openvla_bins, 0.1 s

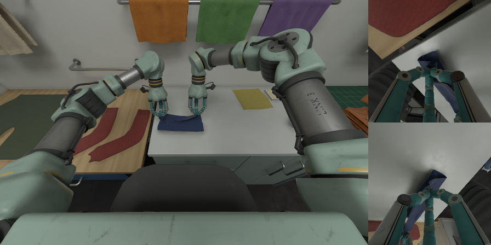R 64 -54 629, 1 81 58, 0 58 -81, 0, tips 0 -7 147, 9 6 147, -5 2 146. L -120 -42 629, 2 82 58, -1 -58 82, 0, tips 0 8 145, 6 -2 143, -5 -3 143. Base. Head 0 52. Camera 970, 0 -62 -79

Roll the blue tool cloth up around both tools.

128 127 134 125 128 128 19 128 128 128 128 128 128 128 128 128 128 127 133 126 129 129 0 128 128 128 128 128 128 128 128 128 128 128 128 128 128
